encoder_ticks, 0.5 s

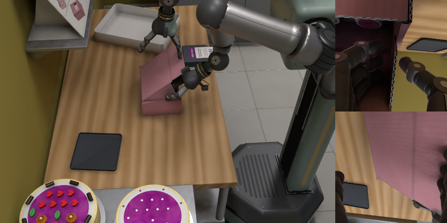R joints 125 15 -118 100 -65 21 -8, 553 -60 1053, 15 0 -99, -99 -3 -15, 126, tips 0 -76 145, 23 75 147, 0 74 146, -23 74 146. L joints 112 -8 -134 123 -76 -45 138, 530 49 932, 79 3 -61, -3 100 1, 21, tips 0 20 145, 23 -18 146, 0 -18 146, -23 -18 147. Torso joints 736. Base. Camera 569 1154 1992, -2 -69 -73, -100 5 -2
3471,2222,703,3189,1308,2286,1954,126,0,-76,145,23,75,147,0,74,146,-23,74,146,3320,1958,527,3444,1184,1539,3615,21,0,20,145,23,-18,146,0,-18,146,-23,-18,147,736,0,0,2048

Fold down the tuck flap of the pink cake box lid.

3470,2223,703,3191,1309,2284,1956,126,0,-76,145,23,75,146,0,74,147,-23,74,147,3386,2060,630,3531,1247,1713,3512,21,0,20,145,23,-19,146,0,-18,146,-23,-18,147,735,0,0,2048
